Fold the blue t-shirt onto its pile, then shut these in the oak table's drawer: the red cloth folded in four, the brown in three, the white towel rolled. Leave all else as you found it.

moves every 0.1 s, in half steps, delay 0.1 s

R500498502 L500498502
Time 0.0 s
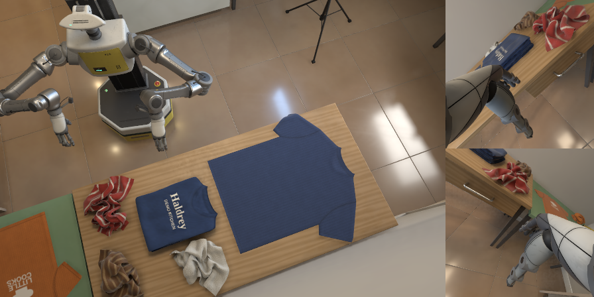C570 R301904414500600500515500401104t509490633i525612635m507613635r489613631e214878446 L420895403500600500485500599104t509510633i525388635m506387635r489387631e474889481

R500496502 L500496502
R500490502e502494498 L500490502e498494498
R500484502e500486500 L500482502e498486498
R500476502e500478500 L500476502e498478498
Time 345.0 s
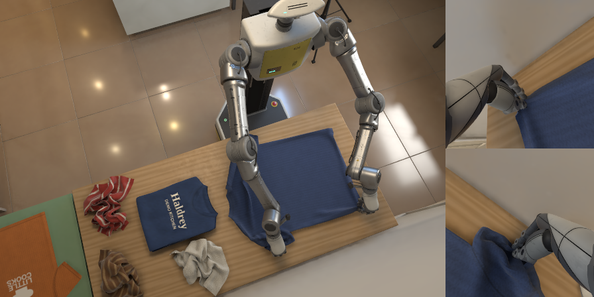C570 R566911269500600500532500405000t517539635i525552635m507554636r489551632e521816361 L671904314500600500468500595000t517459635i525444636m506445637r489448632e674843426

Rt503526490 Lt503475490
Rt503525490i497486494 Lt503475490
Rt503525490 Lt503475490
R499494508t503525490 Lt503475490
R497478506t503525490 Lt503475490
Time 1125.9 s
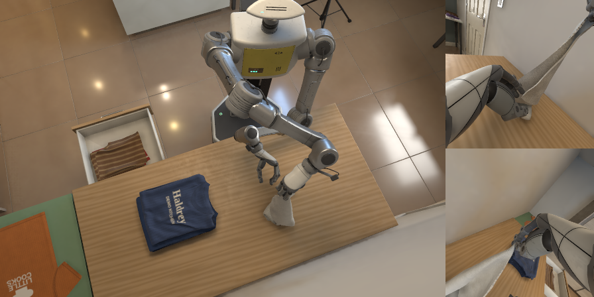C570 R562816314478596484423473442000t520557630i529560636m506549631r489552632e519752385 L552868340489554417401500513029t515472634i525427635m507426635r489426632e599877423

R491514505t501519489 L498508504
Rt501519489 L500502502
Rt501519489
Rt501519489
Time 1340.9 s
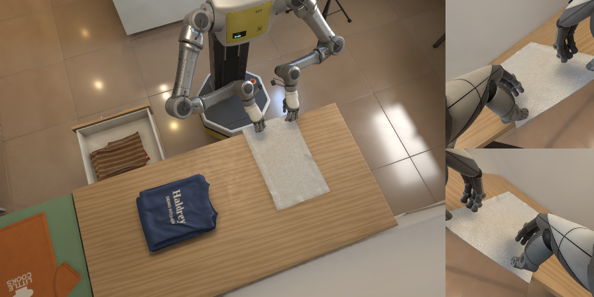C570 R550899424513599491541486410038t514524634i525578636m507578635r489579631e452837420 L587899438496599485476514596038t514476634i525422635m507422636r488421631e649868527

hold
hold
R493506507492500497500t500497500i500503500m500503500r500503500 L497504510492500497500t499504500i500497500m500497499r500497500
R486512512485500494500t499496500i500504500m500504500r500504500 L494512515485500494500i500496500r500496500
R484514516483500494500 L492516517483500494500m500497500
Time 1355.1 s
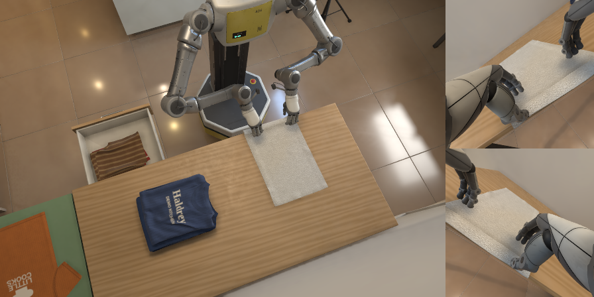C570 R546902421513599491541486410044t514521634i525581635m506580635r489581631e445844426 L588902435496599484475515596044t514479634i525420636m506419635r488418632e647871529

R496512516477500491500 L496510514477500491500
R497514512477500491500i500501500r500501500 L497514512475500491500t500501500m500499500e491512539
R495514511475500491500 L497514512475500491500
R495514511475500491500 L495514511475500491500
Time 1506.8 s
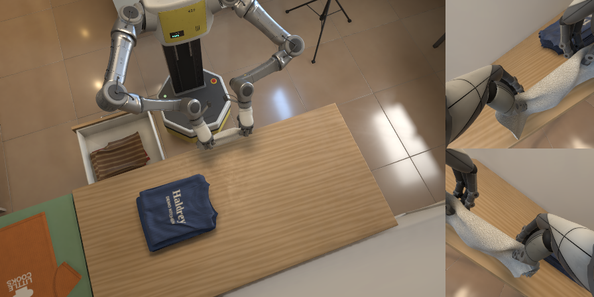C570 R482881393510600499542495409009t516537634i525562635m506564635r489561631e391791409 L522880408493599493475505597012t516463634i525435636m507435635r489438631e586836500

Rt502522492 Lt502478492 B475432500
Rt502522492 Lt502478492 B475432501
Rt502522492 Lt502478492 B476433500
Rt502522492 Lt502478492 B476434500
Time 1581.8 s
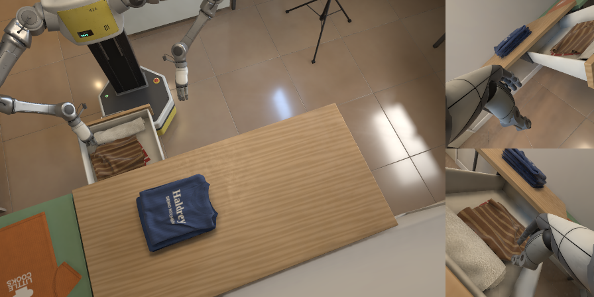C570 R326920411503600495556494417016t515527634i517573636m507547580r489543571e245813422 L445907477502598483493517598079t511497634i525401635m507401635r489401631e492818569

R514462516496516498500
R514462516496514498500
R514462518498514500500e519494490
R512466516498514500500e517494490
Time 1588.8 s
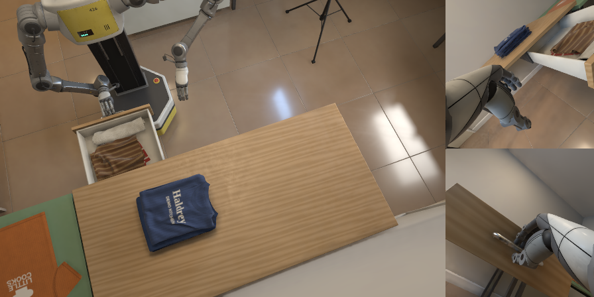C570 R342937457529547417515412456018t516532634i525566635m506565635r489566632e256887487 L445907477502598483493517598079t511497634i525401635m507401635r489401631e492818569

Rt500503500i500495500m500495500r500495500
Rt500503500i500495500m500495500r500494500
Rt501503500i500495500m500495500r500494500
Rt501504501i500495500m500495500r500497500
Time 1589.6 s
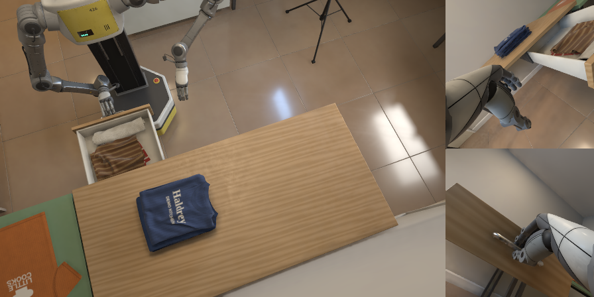C570 R342937457529547417515412456002t517538633i525556634m506557635r489558632e256887487 L445907477502598483493517598079t511497634i525401635m507401635r489401631e492818569

Rt502525490
Rt502524490m499494497r500494497
Rt502523491i498489496r500495498
Rt502524490i498490496m499495498r500496498
Rt502524490
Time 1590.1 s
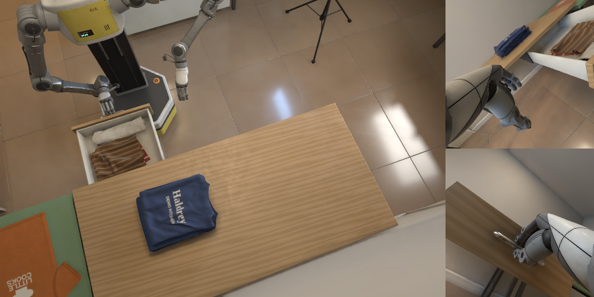C570 R342937457529547417516412456000t517540633i525554634m506554633r489557631e256887487 L445907477502598483493517598079t511497634i525401635m507401635r489401631e492818569

Rt502524490
Rt501524490m500496498
Rt501524491
Rt501524491
R500494500t501524490
R500494496t501524490
R501494494t501524490i498491496m500497499
R503494490t501524490m500499500
R506494483t500524489i498494497
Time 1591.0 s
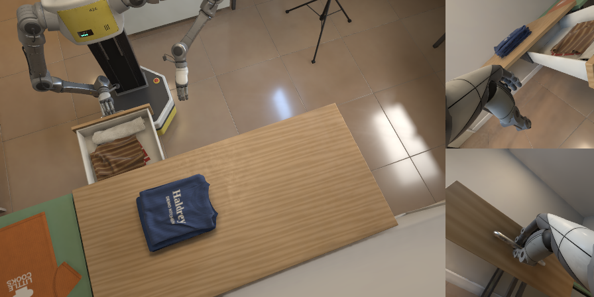C570 R342937456529547417516412456000t517540633i524552633m506552633r489555630e257887486 L445907477502598483493517598079t511497634i525401635m507401635r489401631e492818569

R507494477t500524490m500498499r500499500
R507494477t500524490
R509492473t500523490i499491496
R512492463t500524490i499490496m500497499
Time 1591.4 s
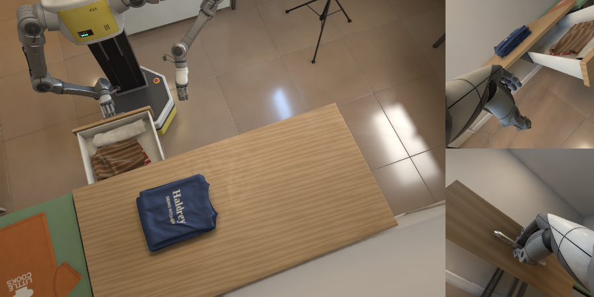C570 R344937452529547416515411456000t517541633i523552633m506551633r489554630e258887484 L445907477502598483493517598079t511497634i525401635m507401635r489401631e492818569

R516492454t500525490
R518492450t500525490r500499500e514494467
R518492450t500525490e516494466
R516494450t500526489
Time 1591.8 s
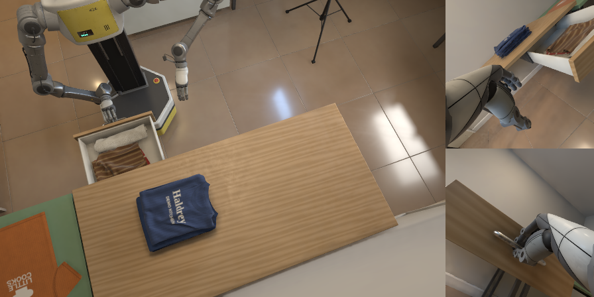C570 R347937443529546416515411456000t517540633i525550633m506550632r489554630e260887479 L445907477502598483493517598079t511497634i525401635m507401635r489401631e492818569

R516494450t500525489r500499500
R516492452t500525489
R516492450t500526489i497491496m500497499
R516494450t500526489r500499499
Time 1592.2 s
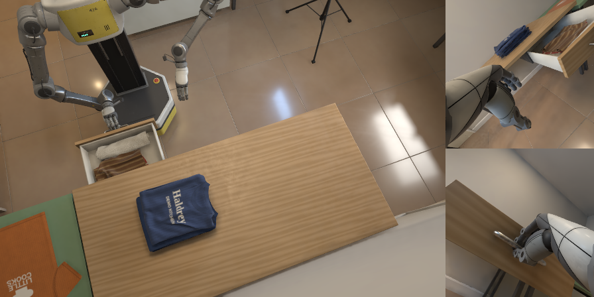C570 R351937432529546416515411456000t517540633i525550633m506550632r489553630e264886474 L445907477502598483493517598079t511497634i525401635m507401635r489401631e492818569

R518492452t500526489
R516492452t500526489
R516494452t500526489
R516494452t500526489
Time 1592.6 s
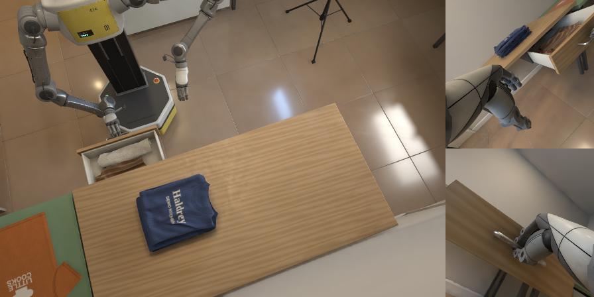C570 R355937420530546416515411456000t517540633i525550633m506549632r489552630e268885469 L445907477502598483493517598079t511497634i525401635m507401635r489401631e492818569

R516492452t500526490
R516492452t500526489i497491496e522490470
R516494452t500527489
R516494452t500527489
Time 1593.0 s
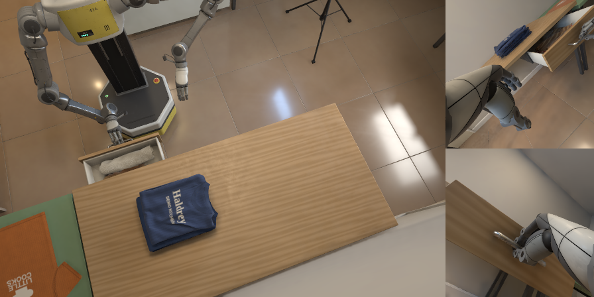C570 R359937409530546416515411456000t517540633i525550633m506549632r489552629e273883464 L445907477502598483493517598079t511497634i525401635m507401635r489401631e492818569

R516492452t500527489i497490495
R516492452t500527489
R516494452t500527489
R516494452t500527489
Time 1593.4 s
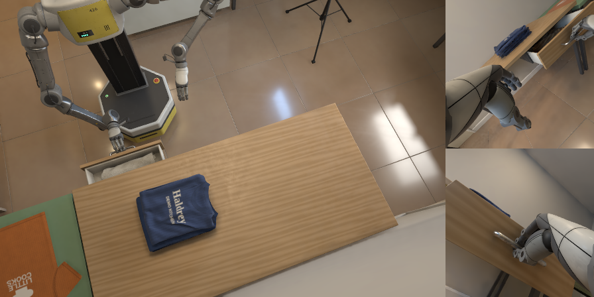C570 R362937398530546416515411457000t517540634i523550633m506549632r489552629e278882460 L445907477502598483493517598079t511497634i525401635m507401635r489401631e492818569

R516492452t500527489
R516492452t500527489
R516492454t500527489
R512494463t500527489
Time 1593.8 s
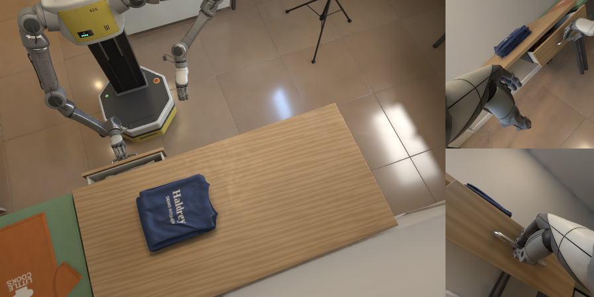C570 R366937387530546416515411457000t517540634i523550633m506549632r489552629e285880456 L445907477502598483493517598079t511497634i525401635m507401635r489401631e492818569

R510492471t500527489
R507492473t500527489
R507494475t500528488
R506492481t500527488
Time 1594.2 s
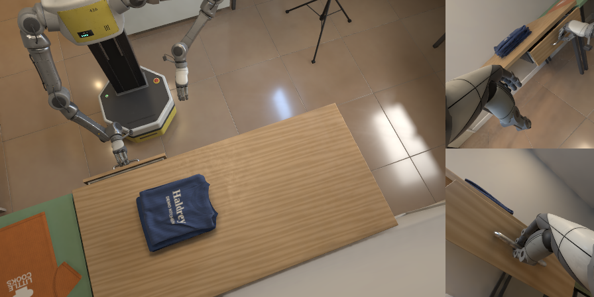C570 R369937380530546416515411457000t517540634i523550633m506549632r489552629e291879454 L445907477502598483493517598079t511497634i525401635m507401635r489401631e492818569

R504492486t500527489
R501494488t500528489
R501494492t500528488
R500492496t500527488
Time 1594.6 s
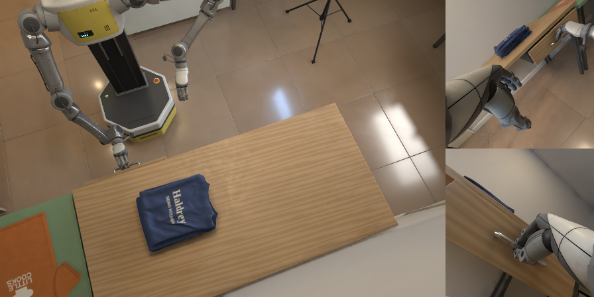C570 R370937375530546416515411457000t517540634i523550633m506549632r489552629e294878453 L445907477502598483493517598079t511497634i525401635m507401635r489401631e492818569

Rt500527488
Rt500527488
Rt500527489
R498494500t500527489
R503494490t500527489
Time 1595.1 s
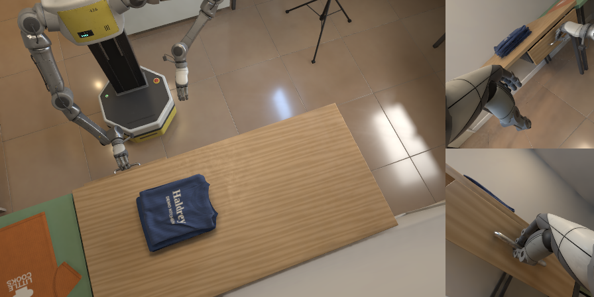C570 R371937375530546416515411456000t517540634i523550633m506549632r489552629e295878453 L445907477502598483493517598079t511497634i525401635m507401635r489401631e492818569

R506494481t500527489
R507496477t500527489
R507496479t500527488
R504494486t500527489
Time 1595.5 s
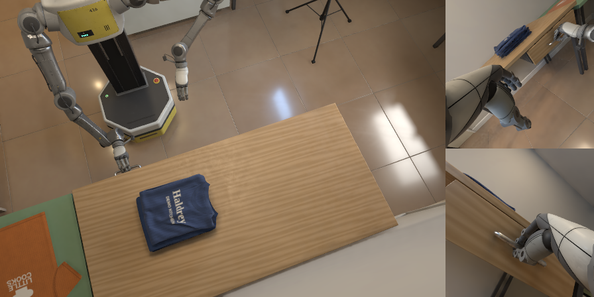C570 R372937371530546416515411457000t517540634i523550633m506549632r489552629e300877453 L445907477502598483493517598079t511497634i525401635m507401635r489401631e492818569

R501494490t500527489i498489495
R501494490t500527489
R501494490t500527489m499497499
R501494494t500527489
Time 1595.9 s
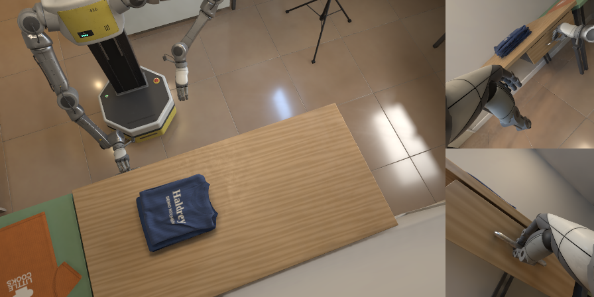C570 R373937368530546416515411456000t517540634i522551634m506549632r489552629e303876453 L445907477502598483493517598079t511497634i525401635m507401635r489401631e492818569

R500494496t500528488
R500494496t500528488
R500494496t500528488
Rt500528488
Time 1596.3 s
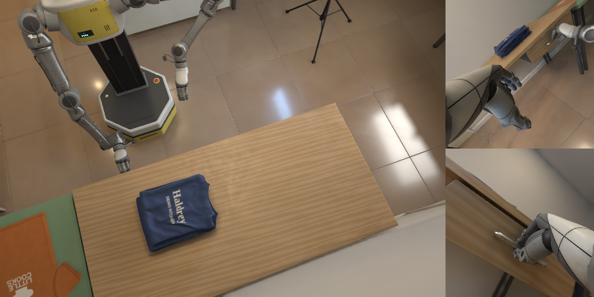C570 R374937367530546416515411456000t517540634i521551634m505548632r489552629e305876453 L445907477502598483493517598079t511497634i525401635m507401635r489401631e492818569

Rt500528488
Rt500528488
Rt499528488
R498494500t499528488
R498494498t499528488
Rt499528488
R500494496t499527488
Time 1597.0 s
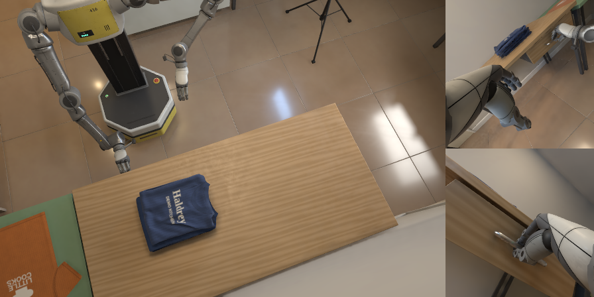C570 R374937366530546416515411456000t517540634i521550634m505548632r489552629e306876453 L445907477502598483493517598079t511497634i525401635m507401635r489401631e492818569

R500494496t503528488
R500494496t503528488
Rt503528489
Rt503528489
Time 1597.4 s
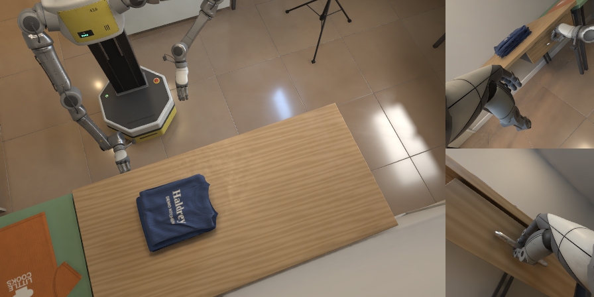C570 R374938365530546416515411456000t517540634i521550634m505548632r489552629e307876453 L445907477502598483493517598079t511497634i525401635m507401635r489401631e492818569

R498494498t503528488
Rt503528488
Rt503528488i500488494
Rt503527489i500489495r500501501
Rt503516494i502496498m501505501r500506501
R498494500t500500498i504511501m501516503r500509501
Rt499491500i503520503m501520503r500513501
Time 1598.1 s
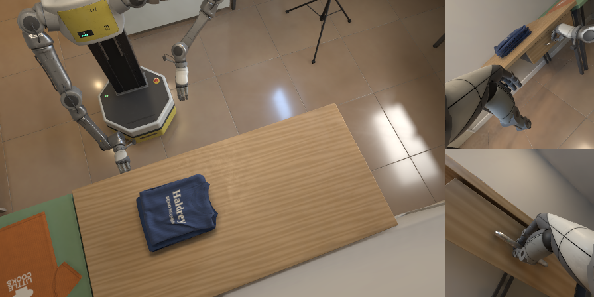C570 R374938365530546416515411456000t517540634i522550634m505549633r489553630e307876453 L445907477502598483493517598079t511497634i525401635m507401635r489401631e492818569

R498494502t498490501i502515502r500512501
R495498505t499492501i501511501m500509501
Rt499497501i501509501m500507501
R496500502t500501500i500508501
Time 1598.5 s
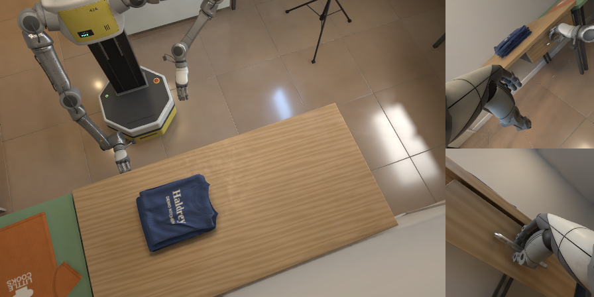C570 R374937366530546416515411456019t515530634i525565635m506566635r489568631e306875453 L445907478502598483493517598079t511497634i525401635m507401635r489401631e492818569

Ri500508501m500505501
R496500503m501505501
Rt500499500i500509501m501507501r500503500
R496498503t499495500i500512501m501510501r500507500
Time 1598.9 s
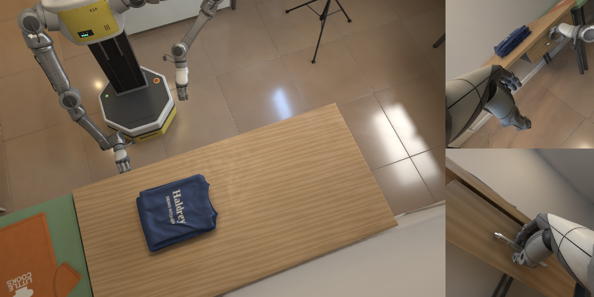C570 R374937366530546416515411456021t515532634i524568635m506569635r489569631e305876452 L445907477502598483493517598079t511497634i525401635m507401635r489401631e492818569

R496498503t499493500i500515501m500512501r500508500
R496498503i501514501m500511501
R496498503i501512501m500509501
R496498502
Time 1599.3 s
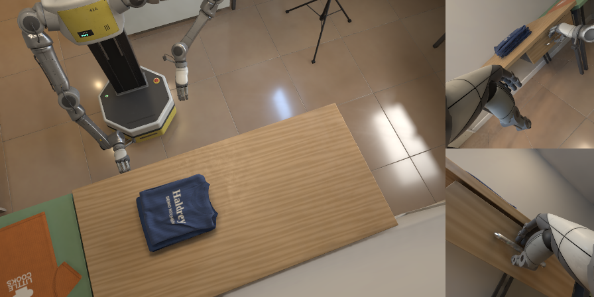C570 R374937367530546416515411456035t514526634i524577635m507578635r489577631e304876452 L445907478502598483493517598079t511497634i525401635m507401635r489401631e492818569

R496498502i501508501
R496498503i501507501m500503501
R495498507t499497500i501509501m499505501r500503500
R492494515
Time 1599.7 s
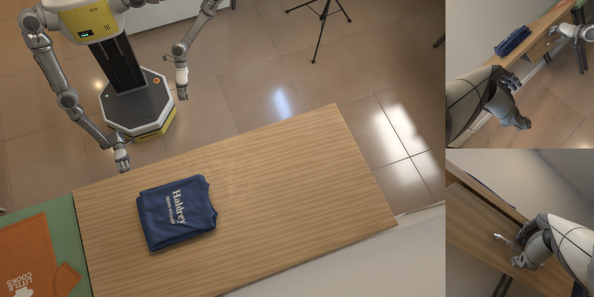C570 R373936368530546416515411456040t514525634i525580635m507582635r489577631e303876452 L445907477502598483493517598079t511497634i525401635m507401635r489401631e492818569

R489492523m500499500
R487490525i500497500m500495500
R487486527t499495500i500497500m500499500r500505500
R486482531t499493500i500499500m500503500r500507500
